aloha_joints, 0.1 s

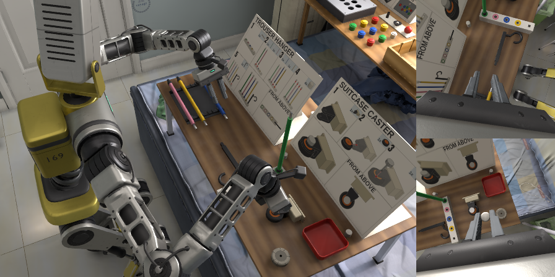R joints 33 80 -11 110 -103 89 26, 443 -433 525, 47 -3 -88, -7 -100 0, 19. L joints 71 30 -59 100 78 -86 158, 482 43 474, 18 -42 -89, -98 -13 -14, 27. Torso joints 337. Base. Camera 30 -881 1455, 26 60 -76, 91 -40 0
[1.235, 0.530, -1.030, 1.745, 1.368, -1.495, 2.761, 0.24, 0.570, 1.394, -0.189, 1.923, -1.804, 1.545, 0.448, 0.17, 0.337, 0.000, 0.000, 0.000]

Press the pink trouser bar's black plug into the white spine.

[1.250, 0.617, -1.072, 1.846, 1.342, -1.611, 2.773, 0.24, 0.570, 1.394, -0.189, 1.924, -1.804, 1.546, 0.448, 0.00, 0.337, 0.000, 0.000, 0.000]
